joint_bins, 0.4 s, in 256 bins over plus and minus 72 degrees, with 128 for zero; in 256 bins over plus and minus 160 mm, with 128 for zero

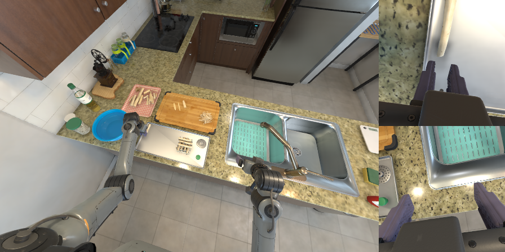R joints -14 5 -5 131 1 -87 5, 428 -231 1161, 50 0 -87, 0 -100 0, 94. L joints 17 6 20 68 3 -87 -24, 497 426 968, 0 0 -100, 1 -100 0, 22. Torso joints 781. Base. Head 15 63. Camera 221 16 1815, 44 12 -89, 26 -97 0

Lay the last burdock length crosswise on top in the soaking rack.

128 128 128 128 128 128 128 255 131 127 129 115 137 138 119 59 128 128 128 128 128 128
